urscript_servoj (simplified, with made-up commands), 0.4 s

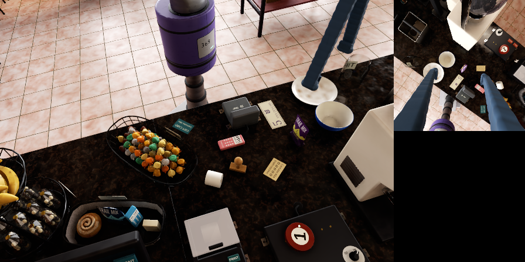R joints 8 31 85 0 64 -8, 764 -104 1279, 0 0 -100, 0 -100 0, 190. Torso joints 362. Camera 957 -818 1847, -46 38 -80, 72 69 -9
servoj([0.1414, 0.5484, 1.4840, 0.0000, 1.1091, -0.1414])
rq_move(0)
set_torso([0.362])

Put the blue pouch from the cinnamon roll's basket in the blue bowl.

servoj([0.1411, 0.5470, 1.4804, -0.0002, 1.1152, -0.1410])
set_torso([0.351])
